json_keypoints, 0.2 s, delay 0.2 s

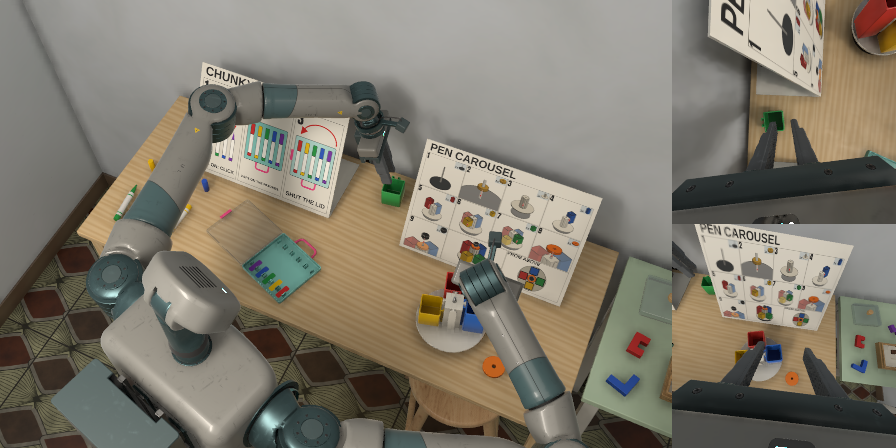R 608 -267 273, 50 13 -86, 26 -97 0, 72. L 769 137 142, 9 -22 -97, -90 -43 1, 26. Base. Camera -186 -591 1775, 39 38 -84, 65 -76 -4
{"right": {"points": [548.9, -283.3, 376.0, 596.6, -222.6, 273.2, 620.3, -311.8, 272.9]}, "left": {"points": [757.9, 163.8, 258.7, 748.5, 127.3, 142.5, 790.1, 147.1, 142.0]}, "base": [0.0, 0.0, 0.000]}

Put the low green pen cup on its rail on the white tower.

{"right": {"points": [573.3, -377.6, 329.3, 636.9, -323.4, 231.5, 647.9, -415.5, 231.5]}, "left": {"points": [760.7, 160.5, 208.2, 754.2, 125.3, 91.7, 792.3, 143.4, 91.8]}, "base": [0.1, 0.0, 0.000]}
